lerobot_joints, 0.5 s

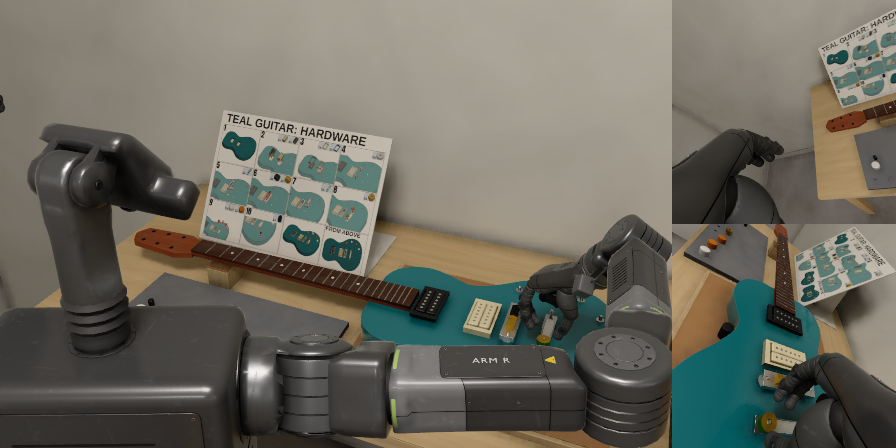R joints 67 103 -64 82 131 -73 -69, 340 -585 102, 0 0 -100, 72 69 0, 30, tips 14 24 124, 24 69 125, 6 69 125, -10 40 66, -21 39 59. L joints 137 51 -67 94 95 -116 46, 388 268 461, 1 -1 -100, -100 0 -1, 96, tips 15 12 123, 21 -106 124, 4 -106 125, -13 -107 122, -28 -104 102. Torso joints 227. Base. Camera -529 -263 817, 86 2 -51, 1 -100 -2
{"right_j1.pos": 67.1, "right_j2.pos": 102.7, "right_j3.pos": -64.3, "right_j4.pos": 81.7, "right_j5.pos": 130.6, "right_j6.pos": -72.8, "right_j7.pos": -69.2, "right_grip.pos": 31, "right_thumb_x.pos": 14.4, "right_thumb_y.pos": 24.5, "right_thumb_z.pos": 124.1, "right_index_x.pos": 23.7, "right_index_y.pos": 69.1, "right_index_z.pos": 124.8, "right_middle_x.pos": 6.2, "right_middle_y.pos": 69.0, "right_middle_z.pos": 124.9, "right_ring_x.pos": -9.6, "right_ring_y.pos": 40.2, "right_ring_z.pos": 65.9, "right_little_x.pos": -21.4, "right_little_y.pos": 38.9, "right_little_z.pos": 59.3, "left_j1.pos": 137.4, "left_j2.pos": 50.6, "left_j3.pos": -66.8, "left_j4.pos": 94.2, "left_j5.pos": 95.2, "left_j6.pos": -115.8, "left_j7.pos": 45.7, "left_grip.pos": 100, "left_thumb_x.pos": 15.0, "left_thumb_y.pos": 12.0, "left_thumb_z.pos": 123.1, "left_index_x.pos": 21.1, "left_index_y.pos": -105.7, "left_index_z.pos": 124.2, "left_middle_x.pos": 4.0, "left_middle_y.pos": -106.2, "left_middle_z.pos": 125.3, "left_ring_x.pos": -12.6, "left_ring_y.pos": -106.9, "left_ring_z.pos": 121.5, "left_little_x.pos": -28.2, "left_little_y.pos": -104.4, "left_little_z.pos": 102.2, "t1.pos": 227.0, "forward.pos": 0.0, "left.pos": 0.0, "turn_left.pos": 0.0}

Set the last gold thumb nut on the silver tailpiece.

{"right_j1.pos": 66.4, "right_j2.pos": 104.0, "right_j3.pos": -63.2, "right_j4.pos": 94.6, "right_j5.pos": 128.2, "right_j6.pos": -66.4, "right_j7.pos": -60.1, "right_grip.pos": 33, "right_thumb_x.pos": 15.4, "right_thumb_y.pos": 23.5, "right_thumb_z.pos": 124.1, "right_index_x.pos": 24.2, "right_index_y.pos": 69.4, "right_index_z.pos": 124.8, "right_middle_x.pos": 6.3, "right_middle_y.pos": 70.0, "right_middle_z.pos": 124.9, "right_ring_x.pos": -9.7, "right_ring_y.pos": 40.2, "right_ring_z.pos": 65.9, "right_little_x.pos": -20.9, "right_little_y.pos": 38.9, "right_little_z.pos": 59.0, "left_j1.pos": 137.4, "left_j2.pos": 50.6, "left_j3.pos": -66.8, "left_j4.pos": 94.2, "left_j5.pos": 95.2, "left_j6.pos": -115.8, "left_j7.pos": 45.6, "left_grip.pos": 100, "left_thumb_x.pos": 15.0, "left_thumb_y.pos": 12.0, "left_thumb_z.pos": 123.1, "left_index_x.pos": 21.1, "left_index_y.pos": -105.6, "left_index_z.pos": 124.2, "left_middle_x.pos": 4.0, "left_middle_y.pos": -106.2, "left_middle_z.pos": 125.3, "left_ring_x.pos": -12.6, "left_ring_y.pos": -106.9, "left_ring_z.pos": 121.5, "left_little_x.pos": -28.2, "left_little_y.pos": -104.4, "left_little_z.pos": 102.2, "t1.pos": 227.0, "forward.pos": 0.0, "left.pos": 0.0, "turn_left.pos": 0.0}
